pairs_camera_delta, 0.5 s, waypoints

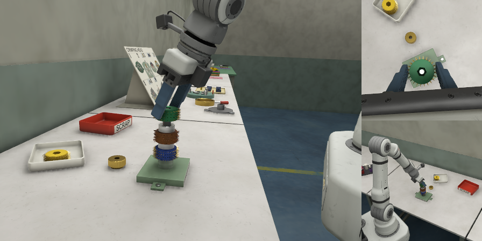R -29 -23 546, -42 81 42, 48 -20 85, 52. Camera 254, 4 -97 -25

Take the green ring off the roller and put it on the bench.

position x=-16 y=-54 z=+19 grip=-10
